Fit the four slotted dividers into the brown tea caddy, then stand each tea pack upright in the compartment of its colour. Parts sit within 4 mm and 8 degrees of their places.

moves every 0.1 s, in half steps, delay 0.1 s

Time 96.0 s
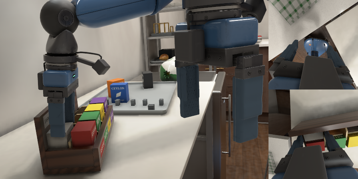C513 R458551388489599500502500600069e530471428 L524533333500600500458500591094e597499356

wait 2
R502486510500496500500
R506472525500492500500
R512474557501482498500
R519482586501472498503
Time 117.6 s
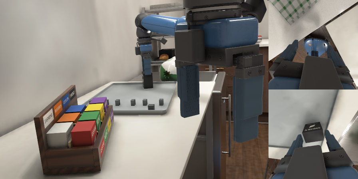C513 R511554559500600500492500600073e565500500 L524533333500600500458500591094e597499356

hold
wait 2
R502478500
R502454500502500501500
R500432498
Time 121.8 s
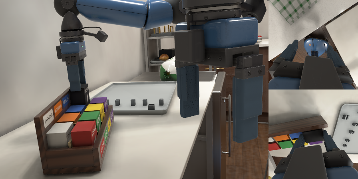C513 R457540441500600500502500600060e535489456 L524533332500600500458500591094e597499356

R502532500
R502526500
R500518500500500500509
R500508500
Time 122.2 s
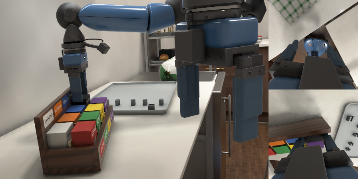C513 R457549441500600500502500600060e536489456 L524533333500600500458500591094e597499356

hold
hold
hold
hold
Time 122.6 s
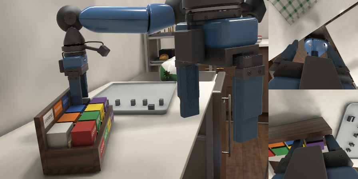C513 R457550441500600500502500600069e536489456 L524533333500600500458500591094e597499356

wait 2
R500480500
R504458499500500500504
R518440500
R541436500500500502512
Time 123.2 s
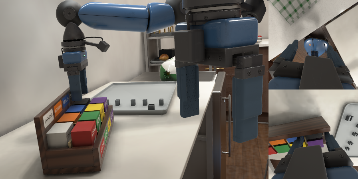C513 R457547441500600500502500600069e536489456 L524533333500600500458500591094e597499356

R567448498499500506500
R586464498497500511521
R594474498495500514500
R590478499495500515503
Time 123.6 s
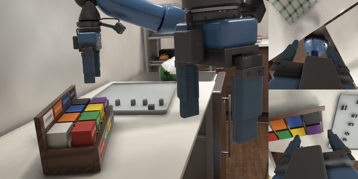C513 R468535441496600499502501600088e549498457 L524533332500600500458500591094e597499356

R572484499498500511500
R549490498499500504500
R524496498
R506502499500500500500
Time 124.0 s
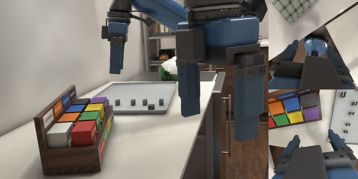C513 R485530440486599497502503600093e565506460 L525533333500600500458500591094e597499356

hold
R500500500
hold
hold
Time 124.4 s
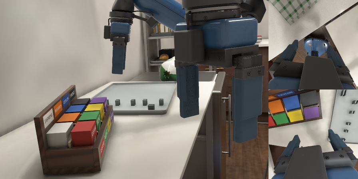C513 R487530440485599497502504600093e565506460 L524533332500600500458500591094e597499356

hold
hold
hold
hold
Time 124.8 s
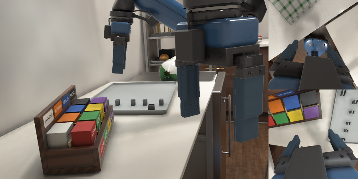C513 R487530440485599497502504600093e565506460 L524533333500600500458500591094e597499356

hold
hold
hold
hold
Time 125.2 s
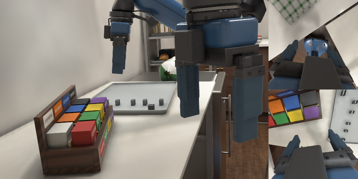C513 R487530440485599497502504600093e565506460 L524533333500600500458500591094e597499356

hold
hold
hold
hold
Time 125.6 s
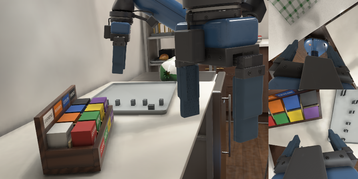C513 R487530440485599497502504600093e565506460 L524533333500600500458500591094e597499356

done
